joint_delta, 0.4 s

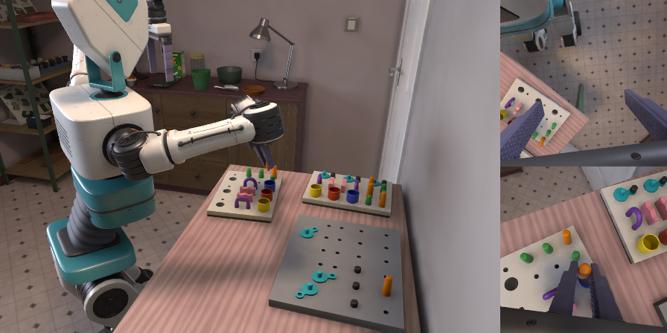R joints 107 31 -108 105 -104 66 69, 549 -93 928, 44 8 -89, 17 -99 0, 19. L joints 159 42 -114 101 143 -107 56, 309 208 1214, 0 0 -100, 0 100 0, 128. Torso joints 320. Camera -212 -1112 1555, 50 74 -45, 83 -56 0

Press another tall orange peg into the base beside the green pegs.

R447399483443449473558481 L500499500498501499500500 T499
